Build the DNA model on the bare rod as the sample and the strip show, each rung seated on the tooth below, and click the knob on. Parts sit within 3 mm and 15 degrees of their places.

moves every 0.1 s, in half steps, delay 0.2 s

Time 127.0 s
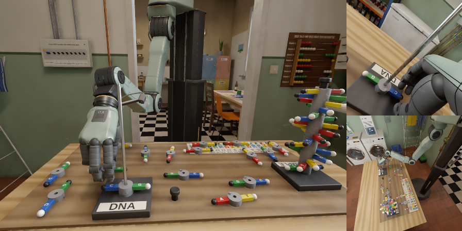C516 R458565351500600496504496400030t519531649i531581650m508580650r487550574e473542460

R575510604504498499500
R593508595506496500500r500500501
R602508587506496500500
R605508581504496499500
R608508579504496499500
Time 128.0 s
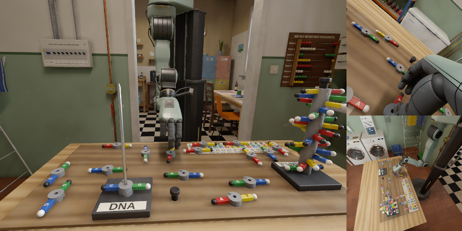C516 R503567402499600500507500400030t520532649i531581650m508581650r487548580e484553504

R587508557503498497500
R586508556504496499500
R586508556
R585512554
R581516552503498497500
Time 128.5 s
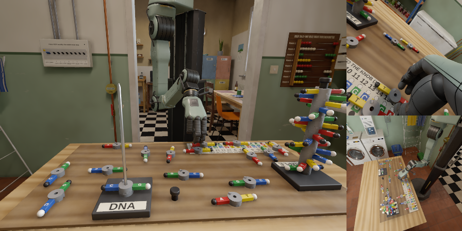C516 R527569418499600502509502400030t520532649i531581650m508581650r487548580e481553511

R559518539
R535518523504498499500
R516512510
hold
hold
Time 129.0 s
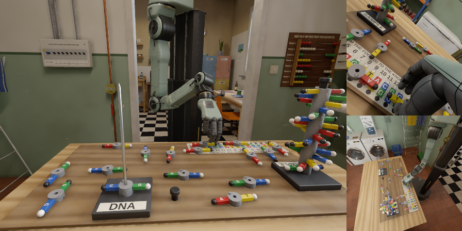C516 R543573429499600504510504401030t520532649i531581650m508581650r487548580e479553509

R500500500
R500504500t500502500i500497500m500498500
R500518500t500505500i500493500m500495500
R499530498499502498500t500505500m500495500
R500526497t500505500i500493500m500495500
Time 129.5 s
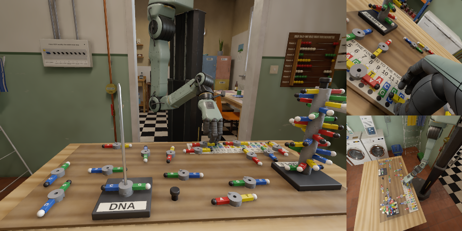C516 R544574429499600504510504401028t520533649i531580650m508580650r487548580e479553509

R500518500t500504500i500495500m500495500
Rt500504500m500495500
R500504500t499500500m500499500
Rt500509498i499494498m500496498r500500499
R500504500501500502500t501517494i498489496m500492496r500500496
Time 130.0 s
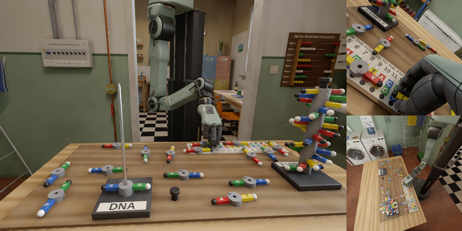C516 R544579429500600503509503401014t520539649i531572651m508572650r487548580e477552511

Rt502521493i498487496m500490496
R500502503r500500496
R500500503t502517494i498489496r500500497
R498488501t502516495i498491497m499492497r500500497
R499470498500498500500t502513496i498492497m499494497r500501497
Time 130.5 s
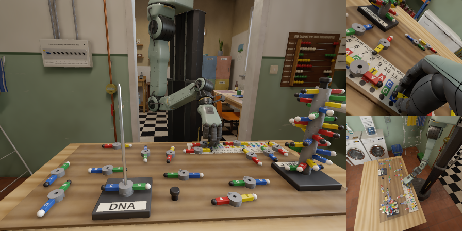C516 R544579429500600503509503400008t519542648i531569650m509570649r487548575e478552511

R496454483500486500500t502511497i499494498m499495498r500501497
R489446465500472500500t502508497i499495498m500496498r500501497
R480458449501462502500t501507498m500497498r500501497
R478476437500458500500t501506499i499496499m500497499r500501497
R476484431500456500500t501509498i499495499r500501498
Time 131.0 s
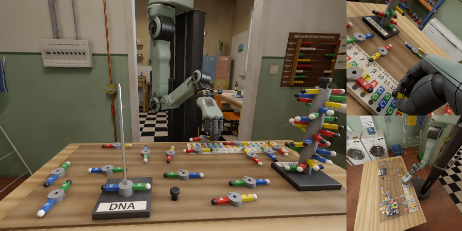C516 R542569424499600504524504403009t519541648i531569650m508570649r487550570e481553508

R472488427500454500500t502514496i499493498m499495498r500501499
R471492422500452500500t502511497i499494498r500501499
R469496416498446501500t501509498m500495498
R468498412497442500500t501506499m500497499
R468502409499442498500t501505499i499496499r500500501
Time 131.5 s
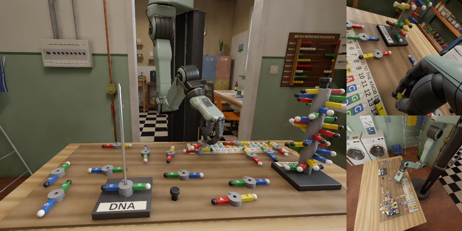C516 R535566403497600504564505424009t519541648i531569650m508571650r486551568e489552493

R467504411500444500500t501504499i500497499m500498499r500499502
R469508416500448500500t501503499r500499504
R473512424497452500500i500498499r500499504
R473512431497454500500t501503499m500499500r500499504
R476514437500458500500r500499504
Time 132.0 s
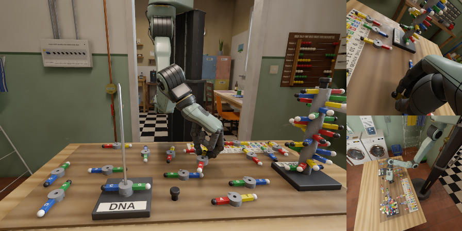C516 R526567381497600502593504463010t519540649i531568650m508570650r487551569e489544463

R480516441500462500500t501505499
R481518446498466501500t501506499i499497500m499497499r500500501
R481520453498468501500r500500498
R485524460498470501500i499496499
R490528469497476500500t501504499i500497499m500498499
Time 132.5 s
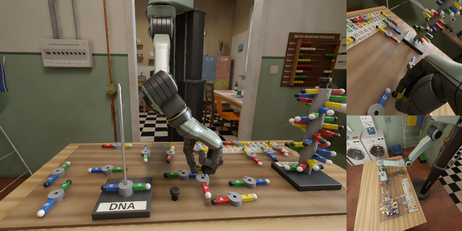C516 R519572362496600501600504505010t520540649i531569651m508571650r487549575e487531441

R496532485499488498500t501503499m500499499r500500501
R497528497500496500500i500498499
R498512501t501503499r500500502
Rm500499500r500500502
hold
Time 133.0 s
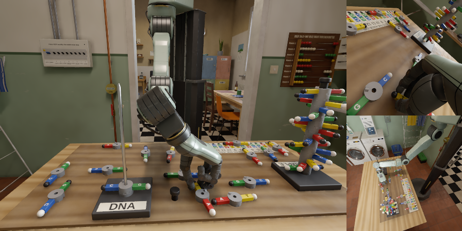C516 R518579356497600500598503520011t520539649i531569650m508570650r487549574e487521431

R500502500t501506499
Ri499497499m500498499r500500499
Rt500505499
Rt500502500i500499500m500499500
R500500500t500499500i501500500m500501500r500500501
Ri500501500
R500500500t500499500i500501500m500501500
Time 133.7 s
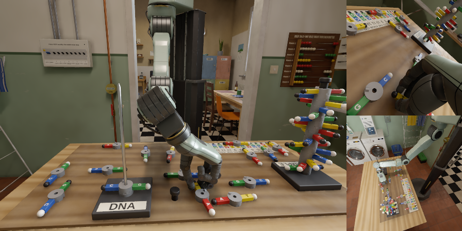C516 R517579356497600500598503520011t519539649i531569650m508570650r487549574e487522431

Rt500499500i500502500m500502500
R500498500t500497500i500503500m500503500
R500484500t500494500i500509500m500506500r500500501
R502468499500504500500t500493500i499511500m500508500r500499502
R507458499500520500500t500495500r500499503
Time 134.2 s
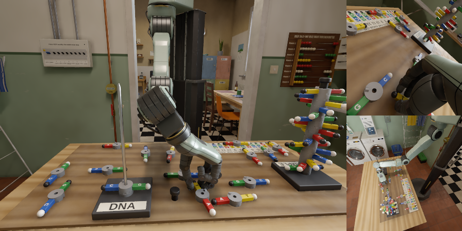C516 R517579356496600500598503520017t519536649i531571650m508574650r487549576e487522431

R514458501499540498500t500498500i500504500
R518472503499558498500r500500502
R520486502500570497500
R518496500500574497500
R513500500499574498500
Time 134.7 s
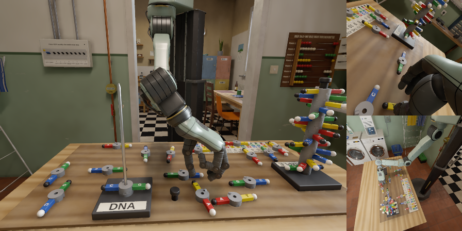C516 R520570356497600500600503492031t519531649i531581650m508581650r487548579e487528438

R507502499497576497500
R503502500497576497500
R498502501497574500500
R498502501497572500500
R496502501497570500500
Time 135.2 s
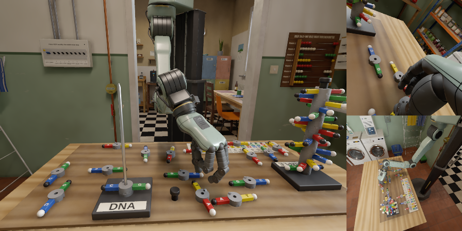C516 R523569356500600501569501427031t519531649i531581650m508581650r487549579e490540455

R494500500498568501500
R494500500498568501500
R493500501498570501500
R493500501497572503500
R493500501498574504500
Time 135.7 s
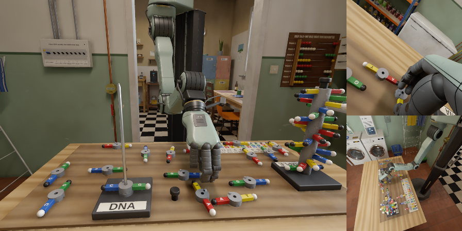C516 R522569356501600499501499400031t519531649i531581650m508581650r487549579e495544464

R493500501500574503500
R492502499500576503500
R492504499500576503500
R493506501501574504500
R493508501501572504500
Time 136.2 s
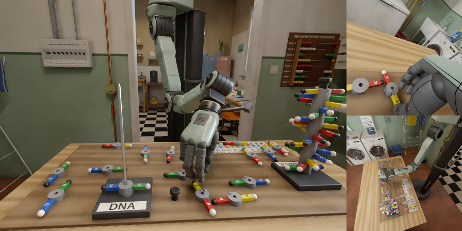C516 R520569356499600497435497424031t519531649i531581650m508581650r487549579e503541460

R494510500501564504500
R494514500501552502500
R496516501501536502500
R498512501501522502500
R500506500
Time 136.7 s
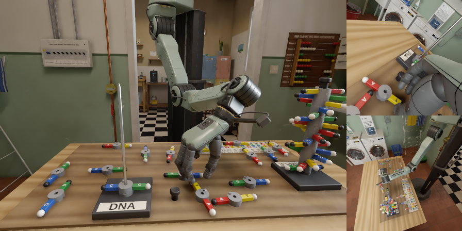C516 R518572356495600498404495474031t519531649i531581650m508581650r487549579e512531447

hold
hold
R498510501500490500500
R497520503500484500500
R498514501500488500500
